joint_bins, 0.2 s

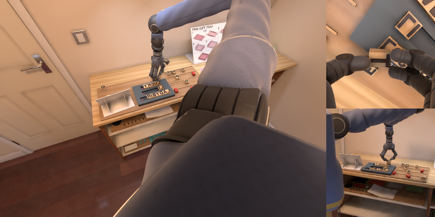R joints -18 104 -4 103 -64 7 16, 546 -751 84, 2 -1 -100, -1 100 -1, 28, tips 0 -27 158, 15 24 160, -15 24 160. Torso joints 740. Base. Head -59 51. Camera 93 -76 710, 32 -53 -78, -86 -52 0

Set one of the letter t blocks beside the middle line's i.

130 120 135 132 117 122 201 23 128 128 128 128 128 128 128 128 128 128 128 128 128 128 128
